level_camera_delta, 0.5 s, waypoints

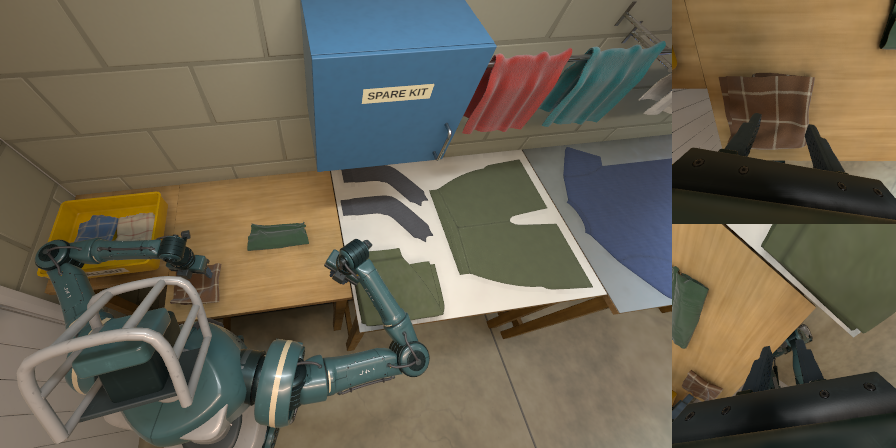R 29 921 322, -16 99 4, 85 16 -50, 33. L -448 997 357, -2 100 1, 100 2 -8, 62. Base. Camera 1080, 2 87 49, 100 -2 0

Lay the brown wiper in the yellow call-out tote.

L519517494499483499503
